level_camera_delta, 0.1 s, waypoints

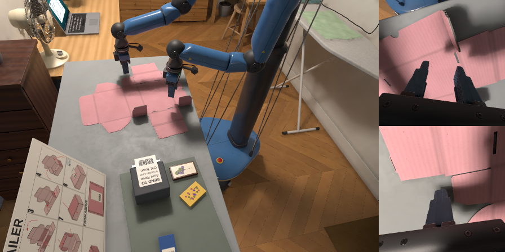R -286 803 1055, 0 100 -1, 36 -1 -93, 0. L -27 749 852, -4 100 4, -21 3 -98, 46. Base. Camera 833, 5 76 65, 100 -7 0

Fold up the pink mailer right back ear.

R502500499501500500500 L475505502502542504530 B500500500
